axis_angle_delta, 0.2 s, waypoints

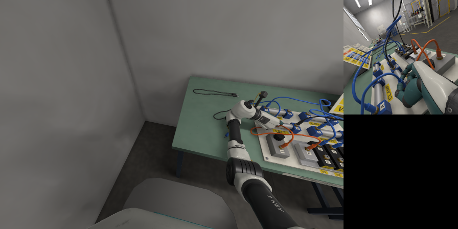R 590 -444 68, 61 -65 -45, -73 -68 0, 0, tips 19 36 105, 19 58 109, 7 45 62, -11 43 56, -22 42 51. Base. Head 12 48. Camera 86 14 576, 63 14 -77, 21 -98 -1

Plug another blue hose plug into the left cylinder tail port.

position: 0.0 0.4 -1.4; rotation: 0.72 0.69 0.09 0.9; gripper: 0.0; thumb: 0.1 2.1 -1.3; index: 0.5 -2.3 -1.7; middle: 0.0 0.0 0.0; ring: 0.0 0.0 0.0; little: 0.0 0.0 0.0
base: 0.0 0.0 0.0
head: -0.2 0.0
